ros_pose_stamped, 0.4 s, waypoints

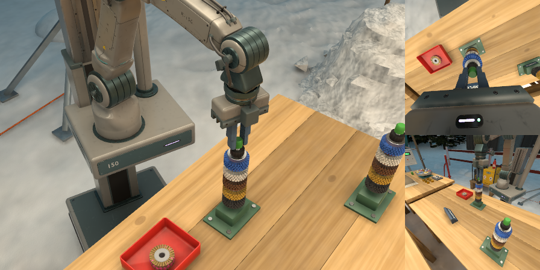R 527 131 259, 0 1 -100, 1 100 1, 20. Camera 1070 -262 869, -65 37 -67, 49 87 0
pose: {position: {x: 0.5272, y: 0.1309, z: 0.2592}, orientation: {x: 0.003, y: 1.000, z: 0.004, w: 0.000}}
gripper: {position: 0.0196}

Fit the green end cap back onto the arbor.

pose: {position: {x: 0.5272, y: 0.1311, z: 0.2408}, orientation: {x: 0.003, y: 1.000, z: 0.003, w: -0.003}}
gripper: {position: 0.0003}
